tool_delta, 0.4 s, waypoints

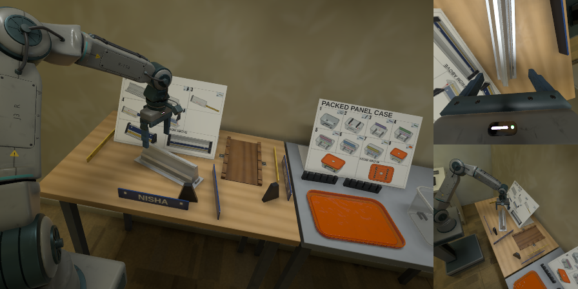R -142 518 746, -1 100 0, -48 -1 -88, 100. Camera 1496, 8 57 82, 99 -14 0

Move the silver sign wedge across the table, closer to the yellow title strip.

R556499601501500501496
